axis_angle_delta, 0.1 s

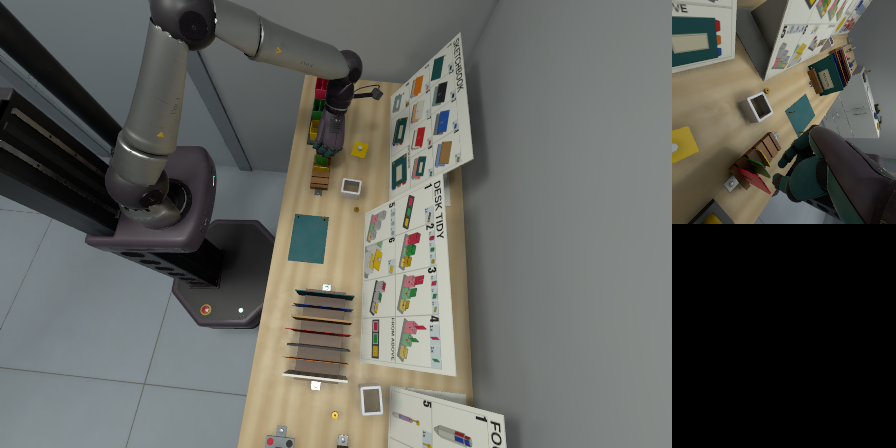R 456 218 117, -36 20 -91, 9 -96 -25, 1, tips 15 35 125, 16 59 125, 6 44 75, -10 40 66, -22 39 60. Base. Camera 481 -316 881, 1 36 -93, 100 1 1

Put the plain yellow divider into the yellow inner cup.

position: 0.3 -2.2 -3.5; rotation: -0.07 0.38 -0.92 9.2; gripper: 0.2; thumb: -0.1 0.0 0.0; index: 0.0 0.0 0.0; middle: 0.0 0.0 0.0; ring: 0.0 0.0 0.0; little: 0.0 0.0 0.0
base: 0.0 0.0 0.0
